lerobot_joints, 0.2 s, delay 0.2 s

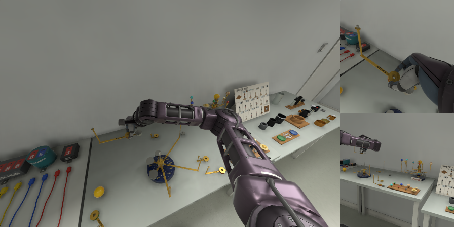R joints 75 36 -73 112 54 -71 77, 518 3 246, -4 37 -93, 99 11 0, 16, tips 13 17 105, 13 56 105, 5 37 53, -9 36 47, -18 35 43. Torso joints 704. Base. Camera 132 -36 636, 72 -29 -63, -38 -93 0
{"j1.pos": 75.5, "j2.pos": 35.7, "j3.pos": -72.7, "j4.pos": 112.3, "j5.pos": 54.3, "j6.pos": -70.5, "j7.pos": 76.8, "grip.pos": 20, "thumb_x.pos": 13.1, "thumb_y.pos": 17.5, "thumb_z.pos": 104.5, "index_x.pos": 13.2, "index_y.pos": 55.6, "index_z.pos": 105.4, "middle_x.pos": 5.2, "middle_y.pos": 37.3, "middle_z.pos": 53.1, "ring_x.pos": -8.8, "ring_y.pos": 35.6, "ring_z.pos": 47.3, "little_x.pos": -18.3, "little_y.pos": 34.9, "little_z.pos": 42.9, "t1.pos": 703.5, "forward.pos": 0.0, "left.pos": 0.0, "turn_left.pos": 0.0}

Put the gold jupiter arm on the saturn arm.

{"j1.pos": 73.1, "j2.pos": 42.4, "j3.pos": -72.1, "j4.pos": 117.8, "j5.pos": 55.9, "j6.pos": -67.7, "j7.pos": 73.5, "grip.pos": 1, "thumb_x.pos": 13.9, "thumb_y.pos": 34.4, "thumb_z.pos": 100.5, "index_x.pos": 15.4, "index_y.pos": 39.0, "index_z.pos": 100.2, "middle_x.pos": 5.2, "middle_y.pos": 37.4, "middle_z.pos": 53.1, "ring_x.pos": -9.0, "ring_y.pos": 35.8, "ring_z.pos": 47.3, "little_x.pos": -17.6, "little_y.pos": 34.0, "little_z.pos": 43.6, "t1.pos": 703.5, "forward.pos": -0.2, "left.pos": 0.2, "turn_left.pos": 0.0}
